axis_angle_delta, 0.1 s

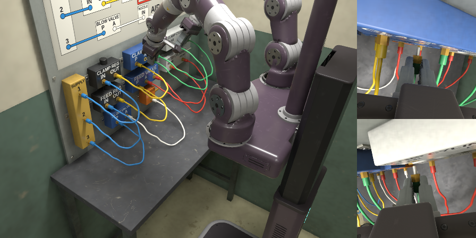R 536 -236 1132, 40 34 -85, 1 -93 -37, 13. L 535 -50 1130, 39 -33 -86, 1 -93 36, 13. Base. Camera -219 857 1693, 45 -67 -59, -81 -58 3

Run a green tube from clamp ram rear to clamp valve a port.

right position: 0.5 0.0 -0.1; gripper: 0.0
left position: 0.5 0.1 -0.1; rotation: 0.14 -0.98 0.16 0.1; gripper: 0.0
base: 0.0 0.0 0.0
